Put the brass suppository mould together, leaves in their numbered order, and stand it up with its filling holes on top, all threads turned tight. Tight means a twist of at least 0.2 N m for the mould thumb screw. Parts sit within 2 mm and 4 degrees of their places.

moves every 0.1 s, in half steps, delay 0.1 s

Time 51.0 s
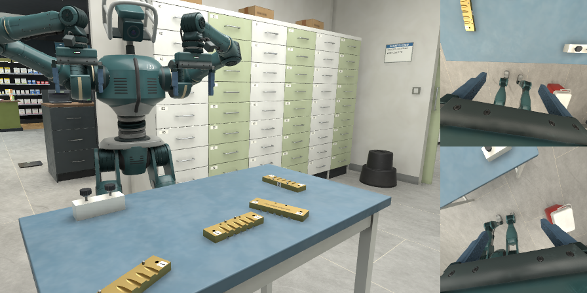C511 R397504488500600500410500456110e323461500 L485506497500600500410500456110e515465564

hold
B503499501
B510496504
B521491508
B531486511
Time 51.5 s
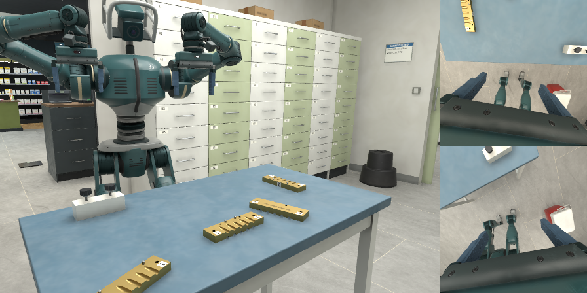C511 R398503486500600499410500456110e324461498 L486506496500600500410500456110e516465563

B541482515
B548479518
B555477520
B559475522
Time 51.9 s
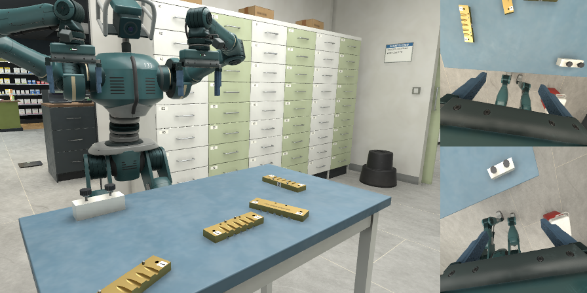C511 R405503462500600500413500451110e331461470 L493506477500600500413500451110e519465545

B563474523
B565473524
B563473523
B560475522
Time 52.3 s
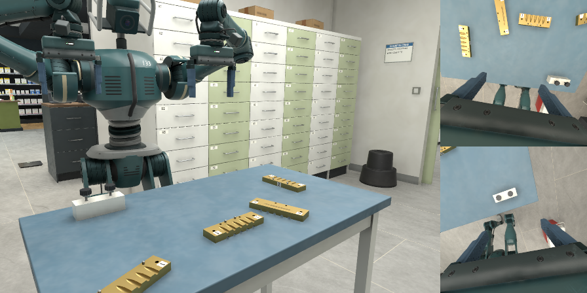C511 R417504434500600500416500445110e343461436 L504507454500600500416500445110e525465524

B556476521
B549479519
B542482516
B532486512
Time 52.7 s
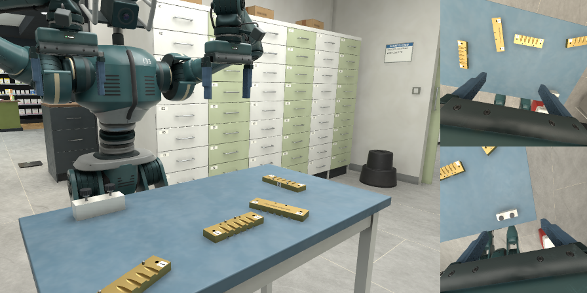C511 R428504411500600500420500440110e354461409 L513507436500600500420500440110e531465508

B522490508
B512495505
hold
hold
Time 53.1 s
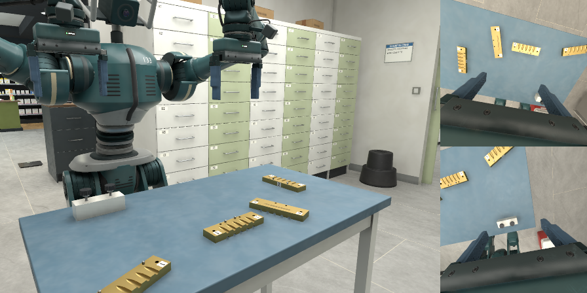C511 R431504405500600500421500439110e357461402 L516507431500600500421500439110e532465503

hold
hold
hold
hold
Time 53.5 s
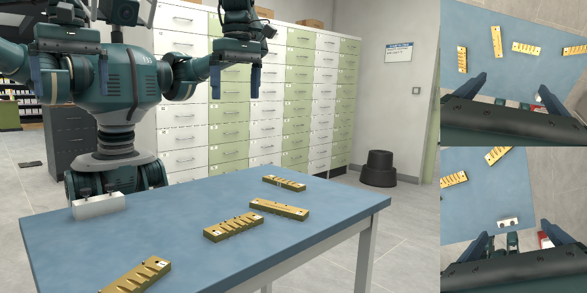C511 R431504405500600500421500439110e357461402 L516506432500600500421500439110e532465503

hold
R511518489500506500460 L510516515500486500460
R524538471500512500460 L525534531500468500460
R541560455500524500460 L542556551500442500460
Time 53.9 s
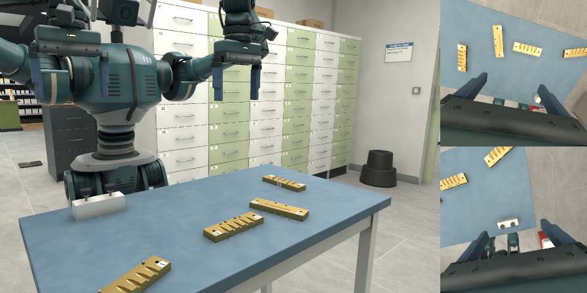C511 R433507403500600500418500442100e359462401 L518510435500600500427500431098e535467507

R550576445500534500460 L552568563500418500462
R556588438500544500500 L552572568500404500500
R559592433500552500500e562522483 L549570565500398500500
R562592431498558499500e568520487 L546564560500396500500
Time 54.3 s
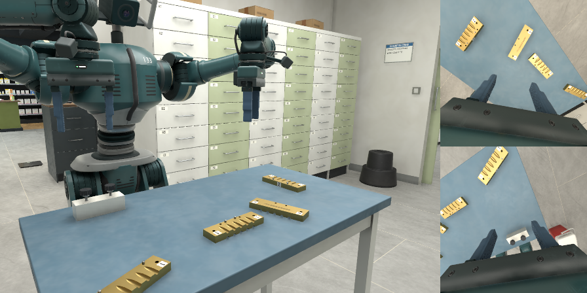C511 R444525390500600501405500469064e370467397 L529524449500600500485500401062e543473522

R562592431498562499500 L545560557500394500500
R562594430498562499500 L543558557500394500500e513518559
R562594430498560499500 L541558554500394500500e510518556
R562594430499558498500 L541556554498394499500e507520558
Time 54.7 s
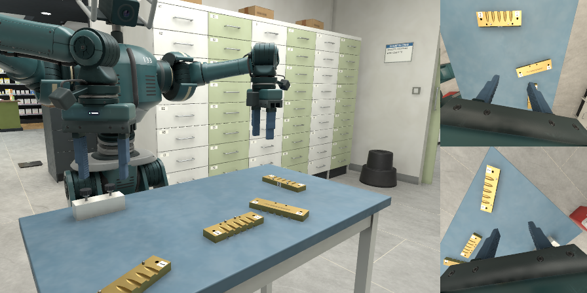C511 R455542377499600501400499507060e382472395 L537535459500600500549500413060e545477531

R562592431499556498500 L541558554500394500500e506522557
R558586437499546498500 L541558554499396502500e503524550
R555578442499536498500 L545562557500394500500e501524552
R541558455498526499500 L546564562500392500500e498522553
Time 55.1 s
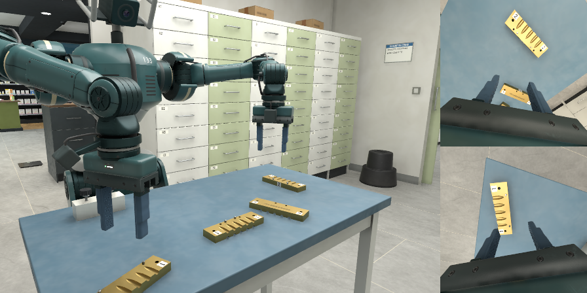C511 R468563362500600501411499545060e406488398 L547549472500600500598500481060e546482546

R529536470498516499500 L547568564500396500500
R514516485 L549568567500404500500
R506510493 L549568567500414500500
L539552550500440500500
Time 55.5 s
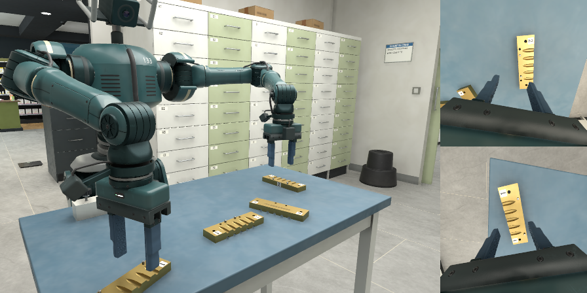C511 R472568358500600501414499551060e414494402 L557563486500600500587500549060e545488556

L525534531500466500500
L514518516501484498500
L506508508
hold
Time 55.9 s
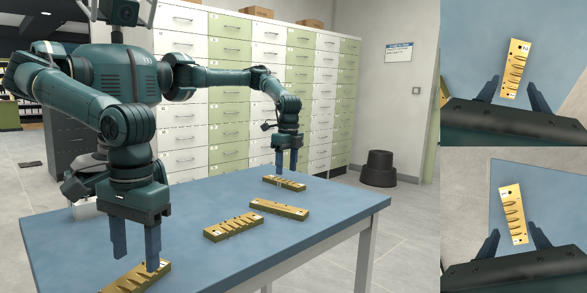C511 R472568358500600500414500551060e414494402 L560568491500600500578500563060e545489559

L500500500500500500500
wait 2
R494514498500502500500
R487530494
R485540494
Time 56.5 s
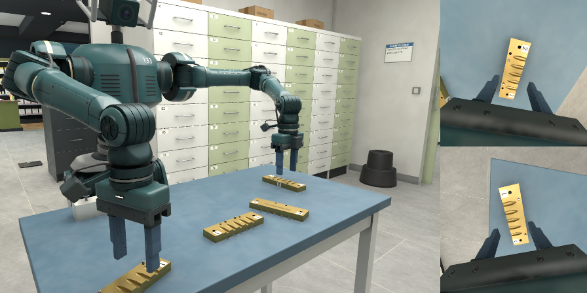C511 R471570358500600500414500552060e413496402 L560568491500600500578500563060e545489559

R489540495
R494536498
R500528500498500499470
R502516501
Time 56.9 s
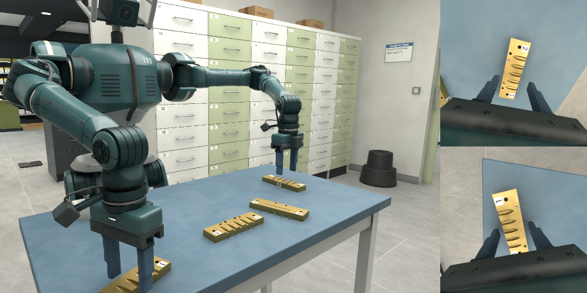C511 R469578357500600500415500552060e414500402 L560568491500600500578500563060e545489559

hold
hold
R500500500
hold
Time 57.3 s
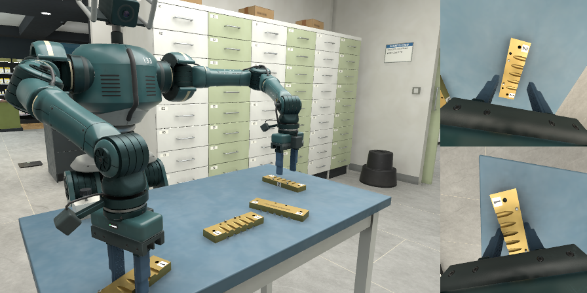C511 R469579357500600500415500552042e414501402 L560568491500600500578500563060e545489559

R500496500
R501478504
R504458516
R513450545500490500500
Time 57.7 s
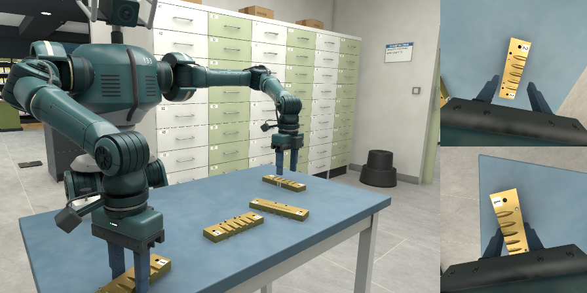C511 R470576359500600500415500552042e412497401 L560568490500600500578500563060e545489559

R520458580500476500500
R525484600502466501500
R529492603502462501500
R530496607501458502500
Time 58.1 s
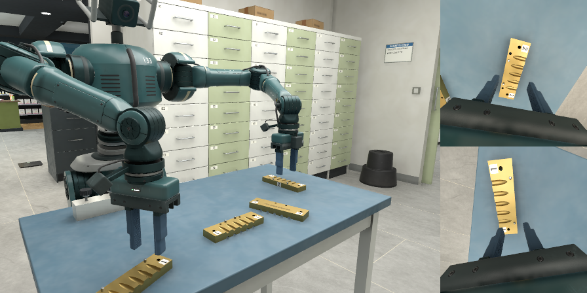C511 R475570377500600500405500532032e408490399 L560568491500600500578500563060e545489559

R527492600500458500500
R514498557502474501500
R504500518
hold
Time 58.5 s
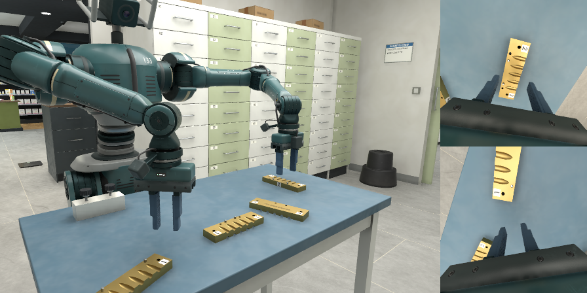C511 R479569390500600500401500513030e409488399 L560568491500600500578500563060e545489559

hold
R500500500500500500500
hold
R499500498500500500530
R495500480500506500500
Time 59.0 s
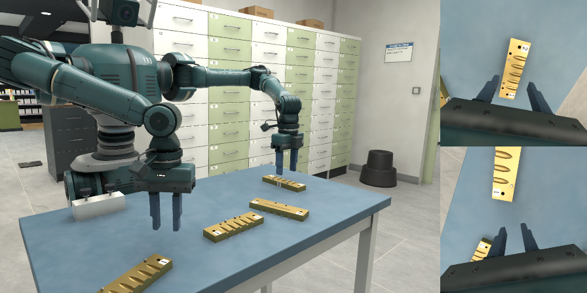C511 R479569390500600500401500513032e409488399 L560568491500600500578500563060e545489559

R487502457500512500500
R477504430500526500500
R472504410500538500500
R470504401500542500500
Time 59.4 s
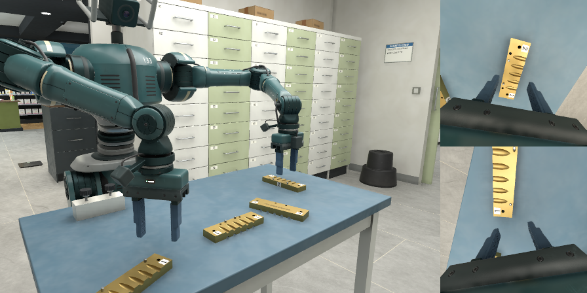C511 R475570377500600500405500530060e407490399 L560568491500600500578500563060e545489559

R471504405500538500500
R478504428498528499500
R486502451498516499500
R495500474498506499500
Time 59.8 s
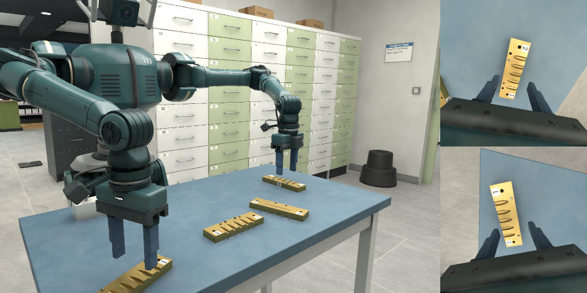C511 R469571361500600500413500550060e408494399 L560568491500600500578500563060e545489559

R497500489500502500500
hold
hold
hold
R503518495498502499500
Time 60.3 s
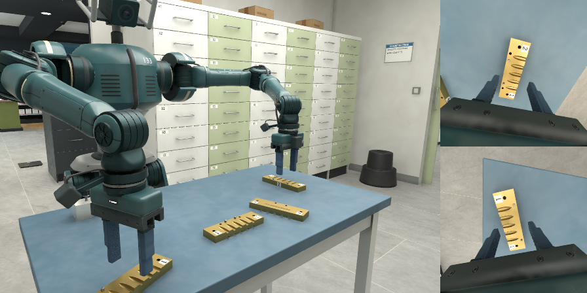C511 R469571360500600500414500550060e409494399 L560568491500600500578500563060e545489559

R504534491498504499500
R503542495500502500500
R502536499500500500470
R500522500
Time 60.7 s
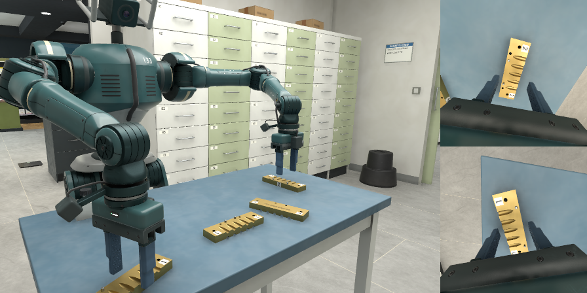C511 R469576359500600500414500552060e412498401 L560568491500600500578500563060e545489559

hold
hold
hold
hold
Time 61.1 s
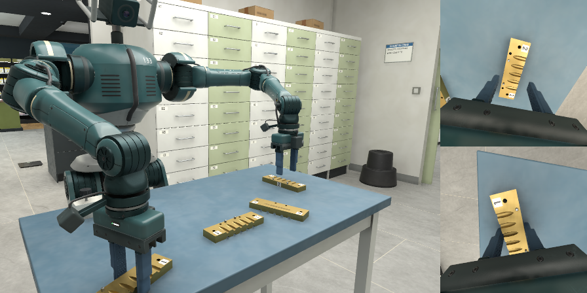C511 R470579359500600500414500552042e413500402 L560568491500600500578500563060e545489559

R500496500
R501478504
R503460513500498500500
R513450543500490500500
R523456578500478500500
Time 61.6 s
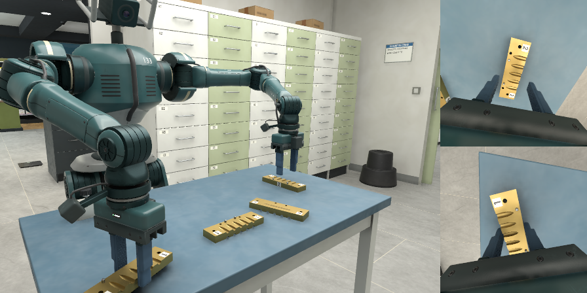C511 R470574362500600500413500549042e409496400 L560568490500600500578500563060e545489559

R529470601500466500500
R529480603500462500500e497468497
R530486605502458501500e507476504
R530486605502454501500e517480507
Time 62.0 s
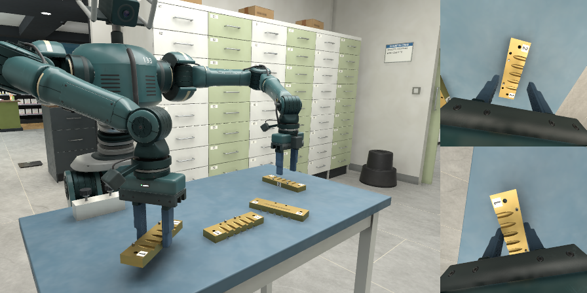C511 R477570384500600499403500524042e408489399 L560568490500600500578500563060e545489559

R530490605502450501500e522486510
R530492605500448500500e527486513
R530496607500448500500
R531494603500450500500
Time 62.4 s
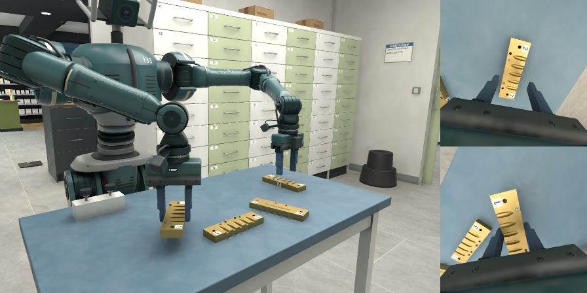C511 R484569406500600499401500487042e414487402 L560568491500600500578500563060e545490559

R530496605502450501500
R530498605502452501500
R530502605500456500500
R529506601500462500500
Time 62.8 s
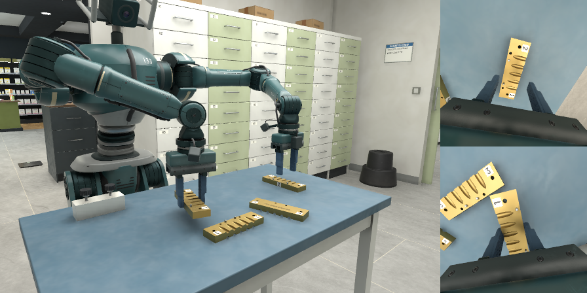C511 R490569425500600500410500457042e421487406 L560568490500600500578500563060e545490559

R526516598500468500500
R524522581500476500500
R515532552500486500500
R505534520
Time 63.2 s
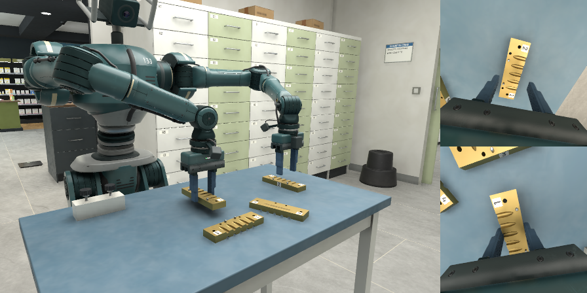C511 R496575445500600500421500438042e433492415 L560568491500600500578500563060e545490559

R499526502
R501514498
R501508498
R499508498500500500500
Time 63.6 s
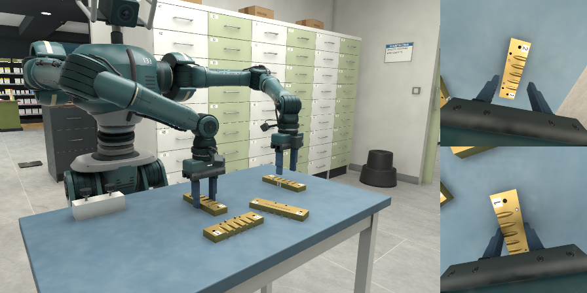C511 R496579445500600500421500438042e433494415 L560568491500600500578500563060e545490559

hold
hold
L496514501
L491530504500502500500
L491540504
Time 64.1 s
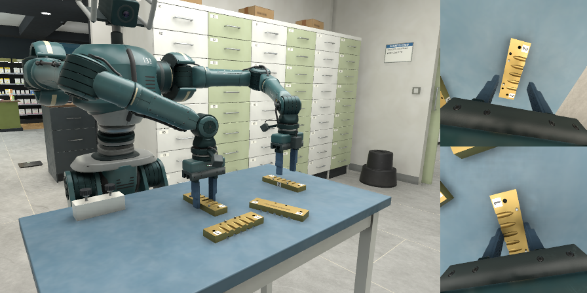C511 R496579445501600500421501438042e433494415 L560570491500600500578500563060e545490559

R500512500499500502516 L495540503
L498536501
R498510499 L500528500500500500470
L500516500
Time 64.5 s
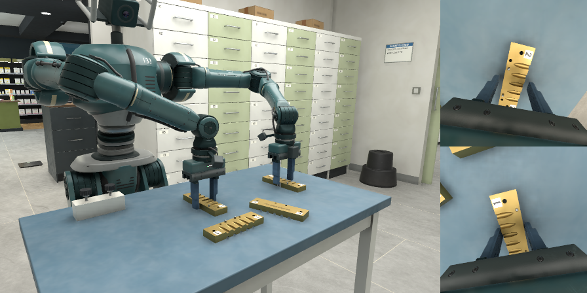C511 R495579445500600500421500438057e433494415 L558578491500600500578500562060e545493558

L502506501
hold
hold
hold
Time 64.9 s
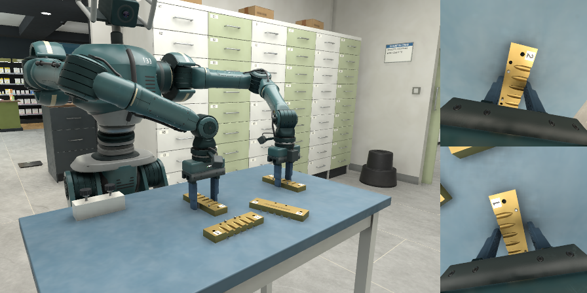C511 R495579445500600500421500438057e433494415 L558579492500600500578500562042e545493558

R500504500 L500498500
R500488500 L499480498
R499464498e495470495 L492462492
R482442481 L466456470
R466436458500502500500 L438460453
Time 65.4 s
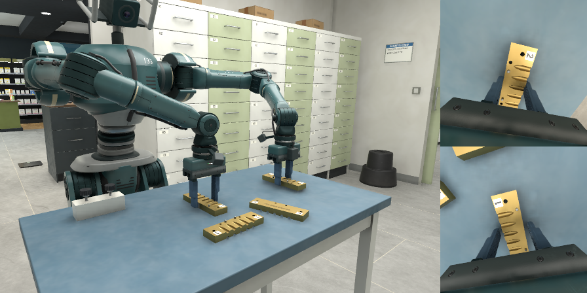C511 R496576445500600500421500438058e433492415 L558576491500600500578500562042e545492558

R448450432500504500500 L421474440
R435466417500506500500 L420484435e510492440
R428472411500508500500 L417492437e507494427
R429474409500508500500 L417492437e503496424
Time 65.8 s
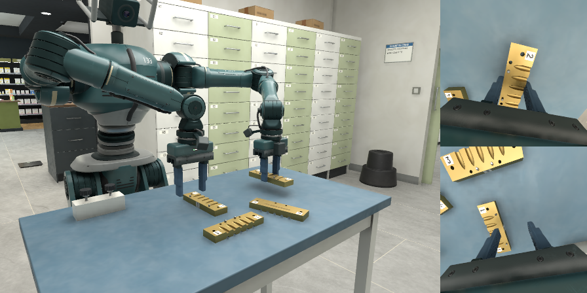C511 R484564430500600500419500441058e416483403 L541571478500600500578500562042e547490546

R429472409500508500500 L416492436e500500423
R429474409501508502500 L417492437e495502418
R430472407499508502500 L416494436e491500417
R429474409500508500500 L417494437
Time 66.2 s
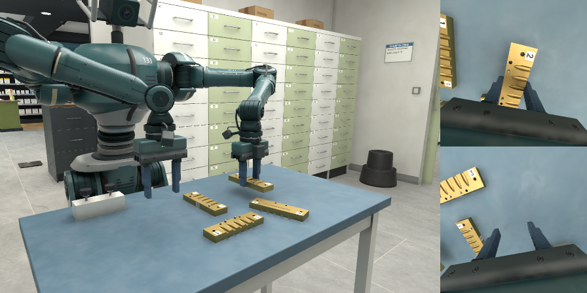C511 R469559410500600500416500446058e397479396 L524571465500600500578500562042e546491529

R431472409500508500500 L423496440
R432474412500508500500 L429496446
R439476418500506500500 L446496461
R445478427499504502500e448490501 L465494474
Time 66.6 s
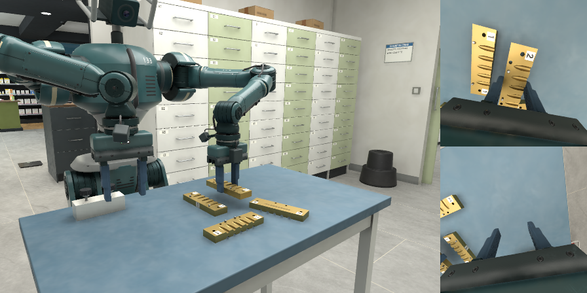C511 R456554393501600500413501450058e384478394 L510571454500600501578500562042e543492516

R459484446499504502500 L483494487
R472488466 L493494494
R484494481
hold
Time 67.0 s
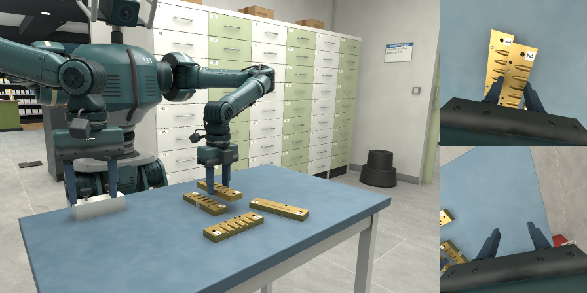C511 R446550381500600500412500452058e374477395 L505571450500600500578500562042e541492511

hold
hold
hold
L477496492
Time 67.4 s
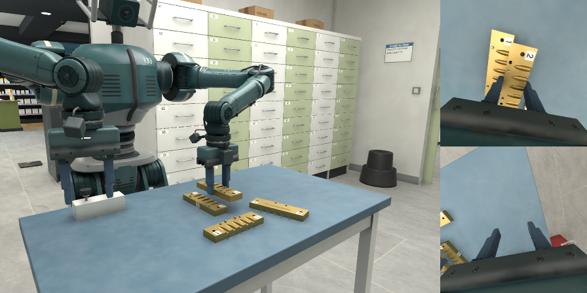C511 R446550381500600500412500452058e375477394 L505571450500600500578500562042e541493511

L457498484
L449500482
L460502485
L477508492
